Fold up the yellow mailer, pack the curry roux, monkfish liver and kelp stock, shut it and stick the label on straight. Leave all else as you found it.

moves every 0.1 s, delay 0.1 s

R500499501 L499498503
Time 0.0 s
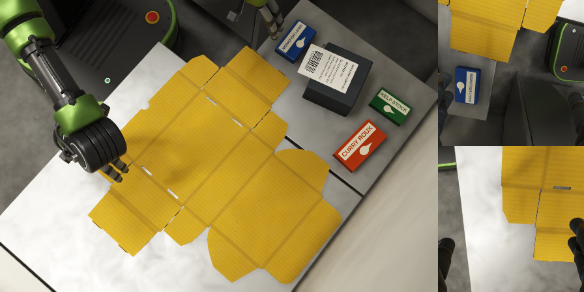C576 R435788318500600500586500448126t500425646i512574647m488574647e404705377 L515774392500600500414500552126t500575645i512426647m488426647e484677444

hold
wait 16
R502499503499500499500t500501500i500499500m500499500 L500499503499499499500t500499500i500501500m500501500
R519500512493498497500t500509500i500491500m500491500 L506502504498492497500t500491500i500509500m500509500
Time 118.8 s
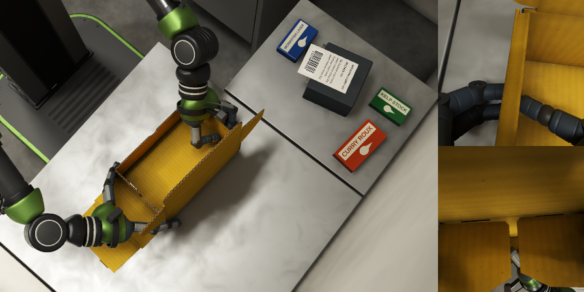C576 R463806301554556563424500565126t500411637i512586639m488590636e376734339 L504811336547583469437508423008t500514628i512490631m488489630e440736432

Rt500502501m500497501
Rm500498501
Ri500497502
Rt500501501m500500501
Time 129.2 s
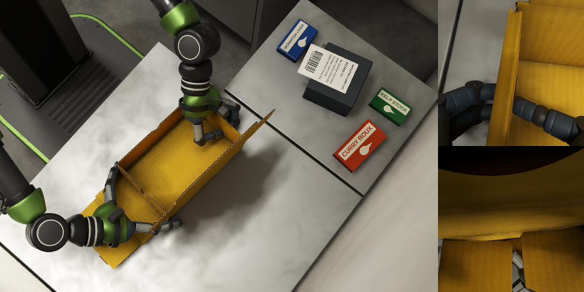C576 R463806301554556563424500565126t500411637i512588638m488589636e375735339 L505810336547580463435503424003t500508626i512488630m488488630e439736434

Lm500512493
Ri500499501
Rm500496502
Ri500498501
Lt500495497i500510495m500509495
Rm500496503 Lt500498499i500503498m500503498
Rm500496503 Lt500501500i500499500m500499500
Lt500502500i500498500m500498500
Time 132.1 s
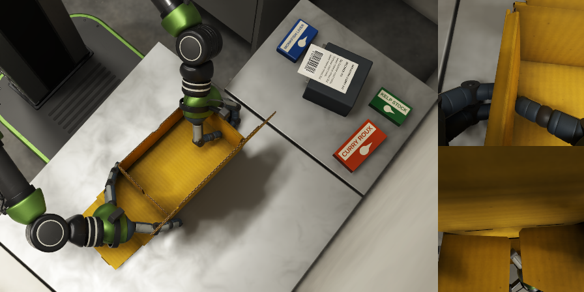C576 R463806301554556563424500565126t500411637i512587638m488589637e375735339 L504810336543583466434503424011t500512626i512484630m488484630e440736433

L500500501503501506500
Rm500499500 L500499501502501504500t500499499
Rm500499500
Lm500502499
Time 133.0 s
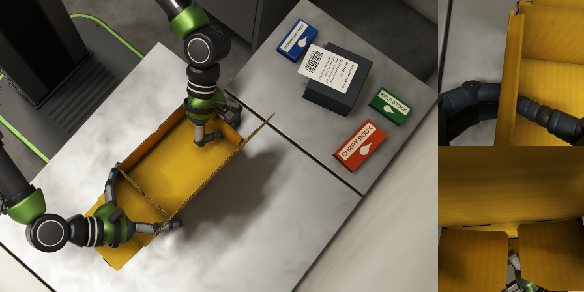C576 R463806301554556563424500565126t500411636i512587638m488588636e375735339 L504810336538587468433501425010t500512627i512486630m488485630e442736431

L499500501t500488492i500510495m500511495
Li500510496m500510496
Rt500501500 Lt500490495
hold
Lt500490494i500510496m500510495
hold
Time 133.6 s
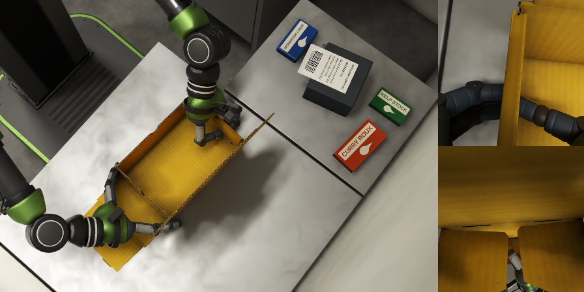C576 R463806301554556563424500565126t500411636i512587638m488589636e375735339 L504810337538587468434502425004t500509626i512488630m488488630e442736431

Rm500498502
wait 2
Rt500500501 L499501500498500498500t500491495i500509496m500509496
L499503500494500495500t500492495i500508496m500508496
Rm500497502 L499506500493500493500t500493496i500507497
L499509501494500494500t500494496m500507497
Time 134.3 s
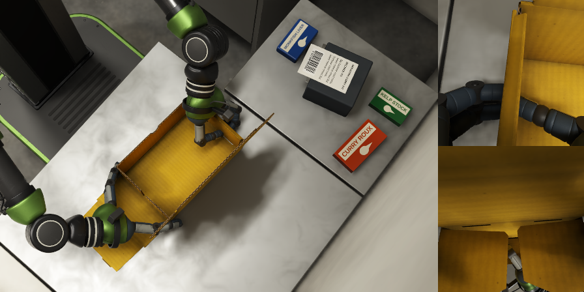C576 R463806301554556563424500565126t500411636i512587638m488589636e375734339 L505810336541584465434501425004t500509626i512488630m488488630e441736432

L499512501
Rt500502501 L500515501t500495498i500507497
L500516500
Rm500497501 L500517500i500506497
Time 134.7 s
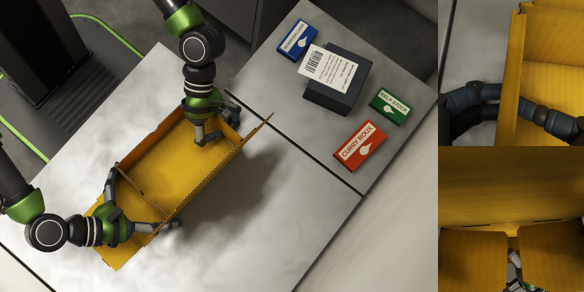C576 R463806301554556563424500565126t500411637i512587638m488589637e376734339 L505811336542584465435502424004t500509626i512488630m488488629e441736432

hold
L499517500
hold
hold
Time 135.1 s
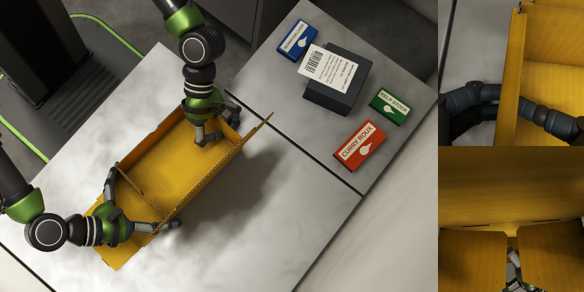C576 R463806301554556563424500565126t500411636i512587638m488587637e376734339 L505811336542584466435502424004t500509626i512488629m488488629e442736431

hold
Rt500501500i500501499m500500501
R501500501
hold
R500501501t500501501i500497502m500501500
R500501501t500504503i500494503m500498501
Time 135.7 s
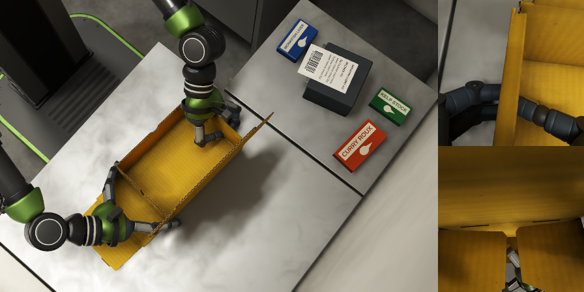C576 R463806301554556563424500565126t500410635i512588638m488589637e375735339 L505811336542584466435502424004t500509626i512488629m488488629e442736431

Rt500507504i500493503m500497501
Rt500507504i500495502
Rt500506503i500498501
Rt500506503
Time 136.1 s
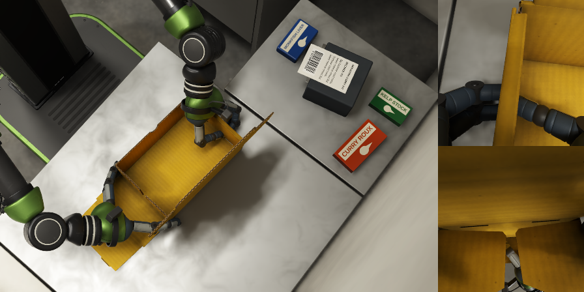C576 R463806301554556563424500565126t500411636i512583640m488587638e375735339 L505811336542584466435502424004t500509626i512488629m488488629e442736431

Rt500506504i500497502m500497502
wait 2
Rt500506503m500498501 Lt500497499i500504499m500505499
Rt500504502i500499500m500499500 Lt500499500i500503500m500504500
Rt500503502i500501500m500501500 Lt500500501i500502500m500503500
Rt500502501
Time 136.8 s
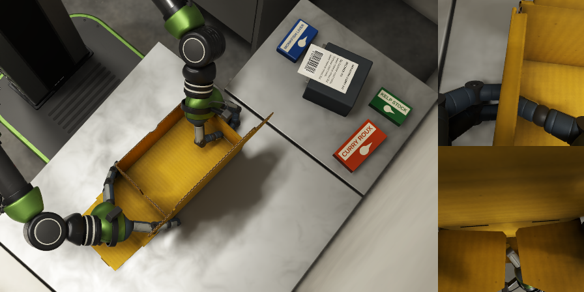C576 R463806301554556563424500565126t500411636i512583640m488588637e375735339 L505811336542584466435502424005t500509626i512488629m488487629e442736431

Rt500503502i500499501m500499501 Lt500501501i500502500m500502500
Ri500499500m500499500
Rt500502502 Lt500501501i500501500
Rt500501501i500501499m500501499
Li500501500
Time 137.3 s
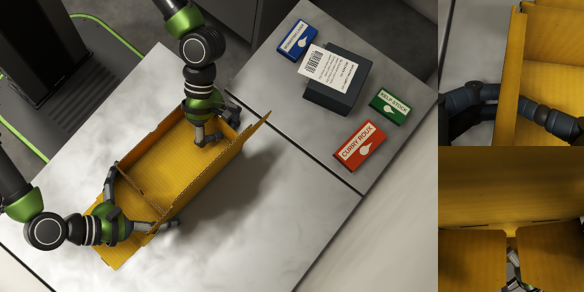C576 R462806301554556563424500565126t500411637i512584640m488588637e375735340 L505811336542584466435502424007t500511628i512487630m488487629e442736431

Rt500501500m500502499 Lm500502501
Ri500504498m500500501
hold
R501501500500501500500t500495497i500508495m500503498
R501501501500504500500t500495496
R501501502500506500500t500495496
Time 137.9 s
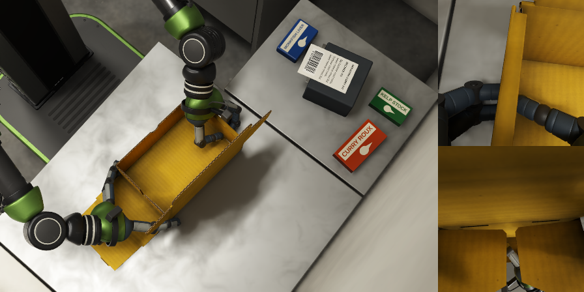C576 R462806301555556563424500565126t500408635i512590637m488590637e375735340 L505811336543584466435502424007t500511628i512487630m488487629e442736431

R502500502t500499499
R504500503
R505501503
R505501502 L499515501
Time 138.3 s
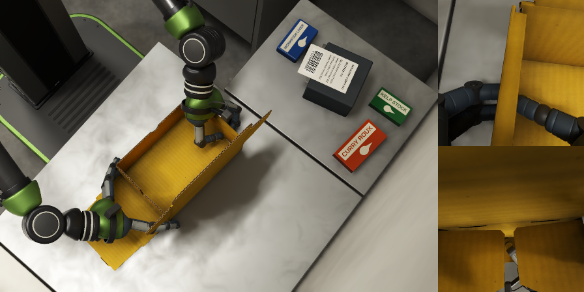C576 R463806302558556560428501569126t500406633i512593635m488592635e373735342 L505811336543584466435502424007t500511628i512487630m488487629e442736431

hold
hold
Rt500504504i500497502
Rt500505504i500496503
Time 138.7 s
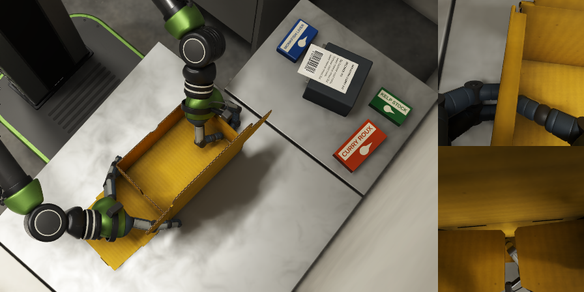C576 R464806303558556560428501569126t500406633i512592635m488593634e373735342 L505811336542584466435502424007t500511628i512487630m488487629e442736431

Rt500499500
Rt500498498i500494504
Rt500507504i500497501m500498501
Rt500511507i500496502m500497502
Rt500509506m500496502
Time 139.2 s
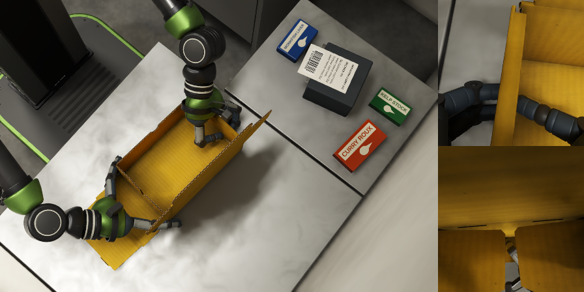C576 R464806303558556560428501569126t500408635i512586639m488592635e373735342 L505811336542584466435502424007t500511628i512487630m488487629e442736431

Ri500497501
Rt500504502m500496502
Ri500497502
Rm500498502
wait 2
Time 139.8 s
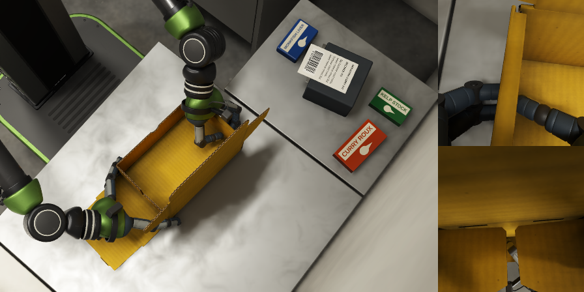C576 R464806302558555560428501569126t500411636i512586639m488591636e373735343 L505811336542584466435502424007t500511628i512487630m488487629e442736431

hold
Rt500503502i500497501
Rm500497502
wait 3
L499514501t500497498i500504499m500504500
Lt500492495i500508497m500508498
Lt500488492i500511495m500511496
Ri500497502 Lt500489492m500511495
Lt500489492i500511495m500511495
hold
hold
Rt500502501i500498501m500499501
Rt500501500i500500499m500500501
Rt500498499i500502499m500501499
Rt500497498i500503498m500503498
Rt500496497i500504497m500504497
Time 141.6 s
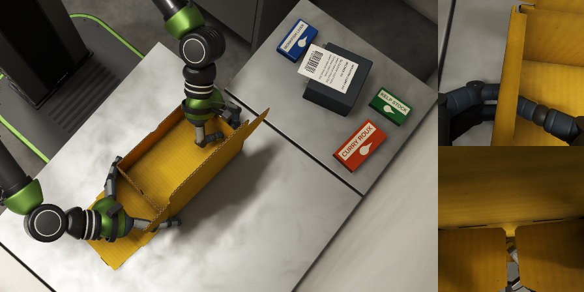C576 R464806303558555560428501569126t500408635i512586638m488592635e373735342 L505811336543584466435502424004t500509627i512488630m488488629e442736431

Rt500494495i500508495m500507496
Ri500508495m500504497
R501501500t500497498m500501500
Ri500503498m500498501
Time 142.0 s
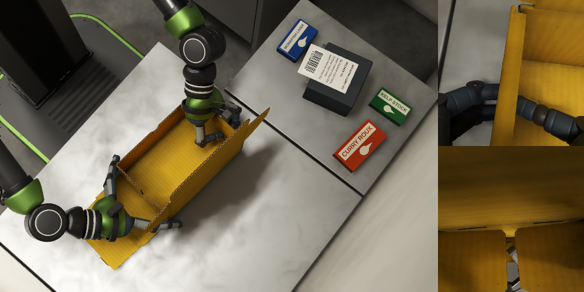C576 R464806303558556560428501569126t500403631i512595633m488598632e373735342 L505811336542584466435502424004t500509627i512488630m488488629e442736431

hold
R496499495
R488497487
R480494480
R475491475
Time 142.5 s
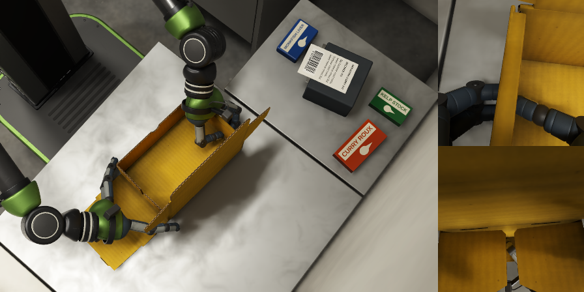C576 R461805301558556560428501569126t500402631i512595633m488596632e373735342 L505811336542584466435502424004t500509627i512488630m488488629e442736431

R471487473
R467483472
R465481472
R463479472
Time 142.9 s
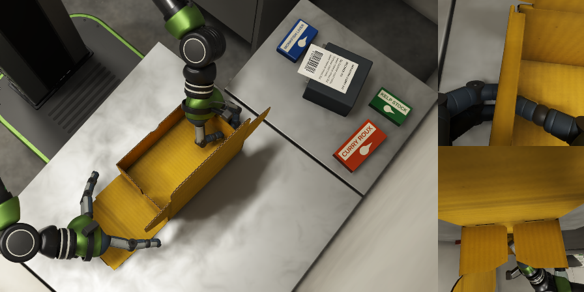C576 R452801292558555560428501569126t500402631i512595633m488596632e372735341 L505811336542584466435502424003t500509627i512488630m488488629e442736431

R470482477
R481489485
hold
hold
